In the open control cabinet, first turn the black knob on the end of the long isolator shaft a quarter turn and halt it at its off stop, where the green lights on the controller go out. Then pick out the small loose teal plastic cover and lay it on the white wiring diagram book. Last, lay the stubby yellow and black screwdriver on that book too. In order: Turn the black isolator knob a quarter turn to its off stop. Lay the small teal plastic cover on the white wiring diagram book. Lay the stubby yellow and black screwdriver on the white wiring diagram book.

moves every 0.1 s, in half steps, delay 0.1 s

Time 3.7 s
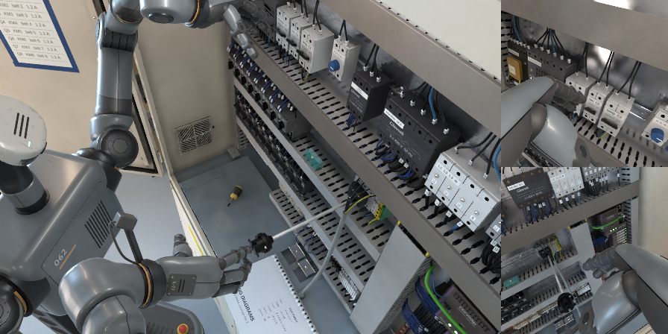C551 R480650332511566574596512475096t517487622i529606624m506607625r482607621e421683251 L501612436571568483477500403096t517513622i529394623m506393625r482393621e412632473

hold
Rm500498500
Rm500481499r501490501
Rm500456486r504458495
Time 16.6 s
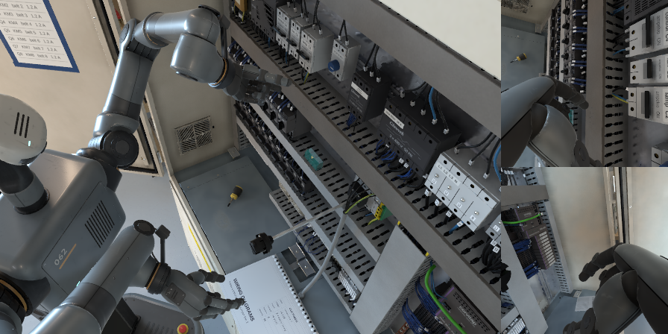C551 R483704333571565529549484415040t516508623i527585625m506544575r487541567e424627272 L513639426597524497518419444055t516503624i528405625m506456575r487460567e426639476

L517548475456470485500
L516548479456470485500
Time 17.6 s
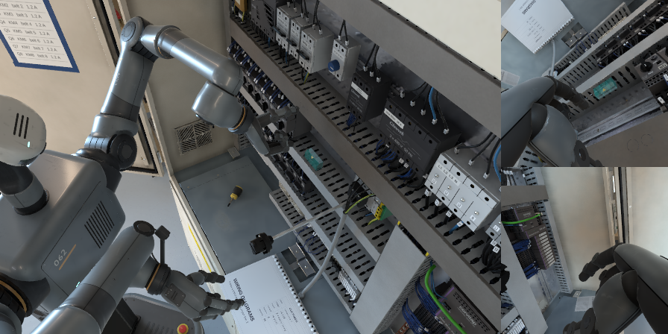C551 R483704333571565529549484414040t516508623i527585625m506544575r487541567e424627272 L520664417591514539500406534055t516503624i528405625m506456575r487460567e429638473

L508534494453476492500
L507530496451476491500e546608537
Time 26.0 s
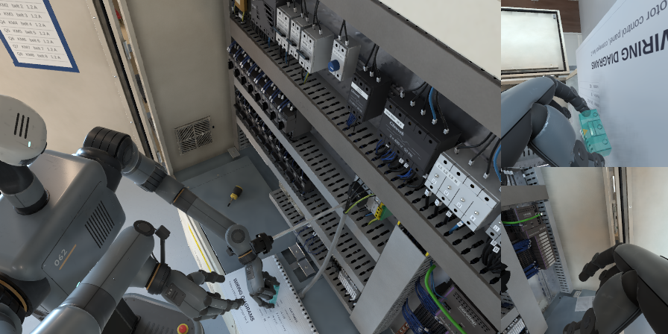C551 R483704333571565529549484414040t516508623i527585625m506544575r487541567e424628272 L511803374574566484518503598034t516489624i527420625m506456563r487458557e413743447

L500506500
L500506500
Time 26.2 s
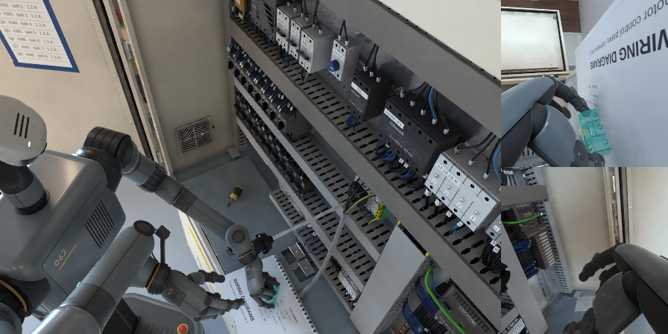C551 R483704333571565529549484414040t516508623i527585625m506544575r487541567e424628272 L511804374574566484518503598034t516489624i527420625m506456563r487458557e413743447

L500500500
hold
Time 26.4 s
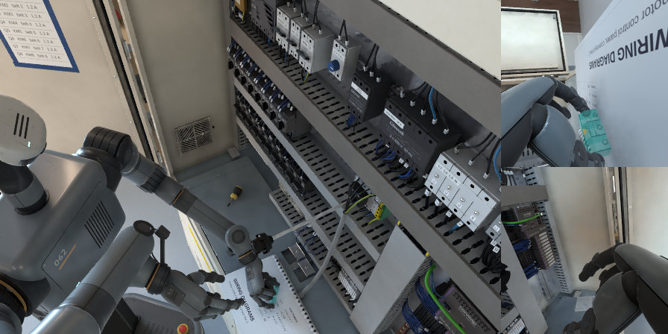C551 R482704333571565529549484414040t516508623i527585625m506544575r487541567e424628272 L511804374574565484518503598034t516489624i527420625m506456563r487458557e413743447

hold
L500500500
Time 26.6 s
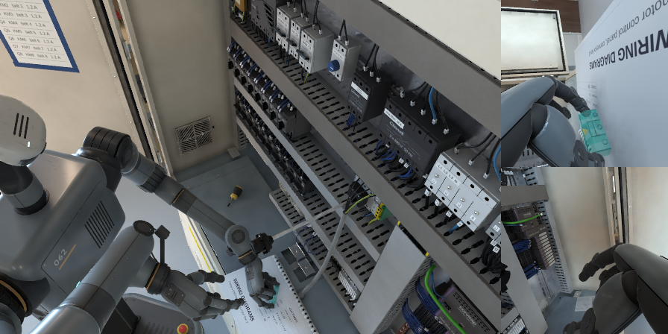C551 R483704333571565529549484414040t516508623i527585625m506544575r487541567e424628272 L511804374574566484518503598034t516489624i527420625m506456563r487458557e413743447

hold
hold
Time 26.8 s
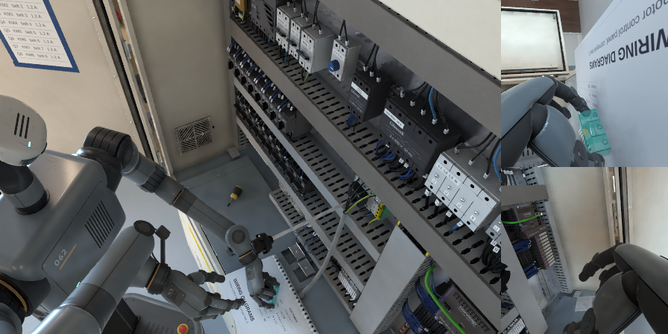C551 R483704333571565529549484414040t516508623i527585625m506544575r487541567e424628272 L511804374574566484518503598034t516489624i527420625m506456563r487458557e413743447

Lt502490499i499509499m500499500
Lt501497500i500503500m500499500
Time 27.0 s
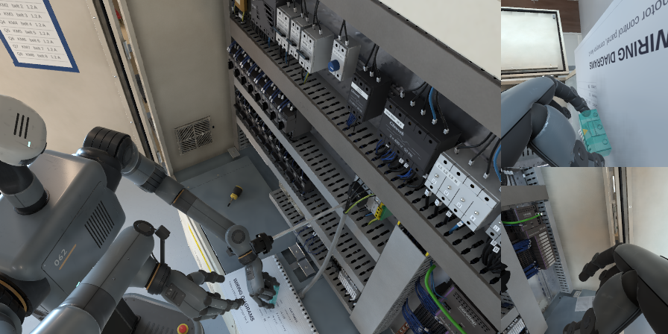C551 R483704333571565529549484414040t516508623i527585625m506544575r487541567e424628272 L511804374574566484518503598036t516489624i527419625m506455563r487458557e413743447

Lt500501500i500499500m500501500
Lt500501500i500499500m500501500
Lt500502500i500498500
Lt500502500i500498500
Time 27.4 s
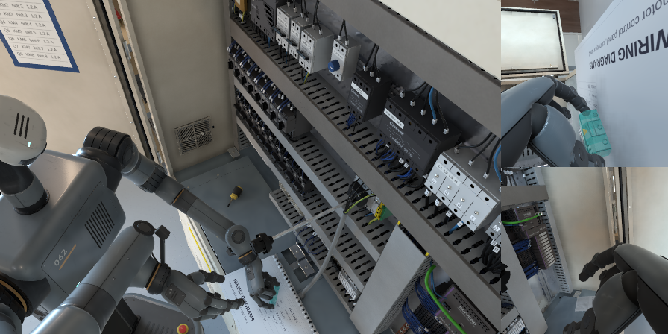C551 R483704333571565529549484414040t516508623i527585625m506544575r487541567e424628272 L511804374574566484518503598037t516491624i527418625m506456563r487458557e413743447

Lt500505500i500495500m500500502r500501502
Lt500504500m500500506r500501505
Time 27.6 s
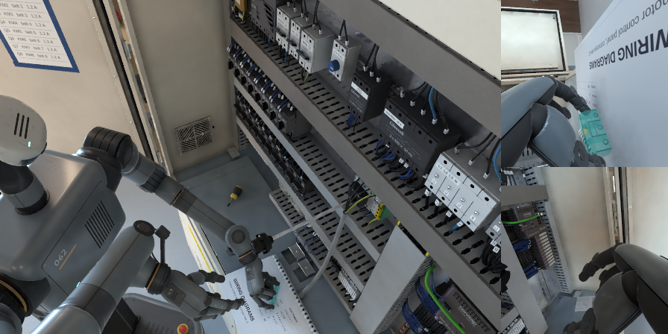C551 R483704333571565529549484414040t516508623i527585625m506544575r487541567e424628272 L511804374574566484518503598039t516492624i527417625m506456563r487458557e413743447

Lm500500509r500502506
Lt501500500m500501507r500501506
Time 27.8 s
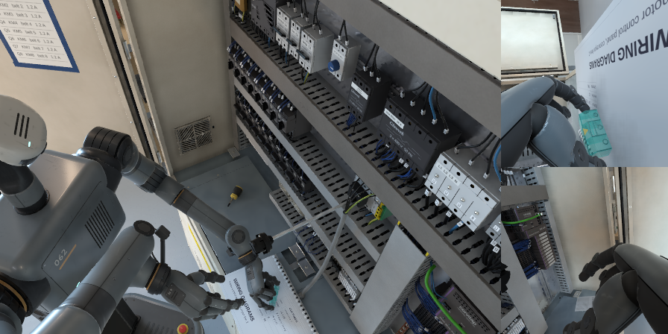C551 R483704333571565529549484414040t516508623i527585625m506544575r487541567e424628272 L511804374574566484518503598044t516495624i527413625m506456569r487459561e413743447

L498496501502502499500t500503500i500497500m500500505r500501505
L493484504m500500503
